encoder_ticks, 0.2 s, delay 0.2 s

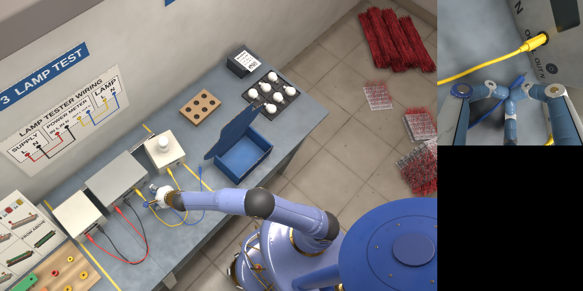R joints -55 46 -10 91 -41 15 128, 541 431 7, 55 20 -81, 67 -68 28, 3, tips 0 -11 131, 6 4 129, -9 6 131. Torso joints 456. Base. Camera 68 539 1437, 33 -29 -90, -54 -84 7
1427,2575,1938,3088,1576,2216,3506,3,0,-11,131,6,4,129,-9,6,131,456,0,0,2048

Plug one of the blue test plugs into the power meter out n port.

1388,2559,1903,3130,1573,2196,3534,19,0,-19,132,16,9,132,-17,10,132,456,0,0,2048
